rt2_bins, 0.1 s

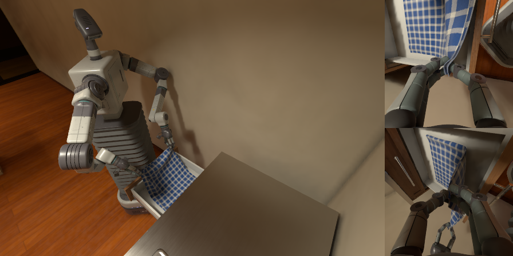R 146 -361 821, 73 -15 -67, -53 49 -69, 0, tips 0 -9 147, 12 9 149, -12 8 148. L 345 -164 822, 13 -36 -93, -64 68 -35, 0, tips 0 6 147, 12 -7 148, -12 -6 148. Camera 480 -1094 1747, 3 77 -63, 99 -8 -6

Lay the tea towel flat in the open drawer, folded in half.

0 123 133 118 131 133 126 255 128 128 128 128 128 128 128 128 128 122 133 117 129 130 130 255 128 128 128 128 128 128 128 128 128
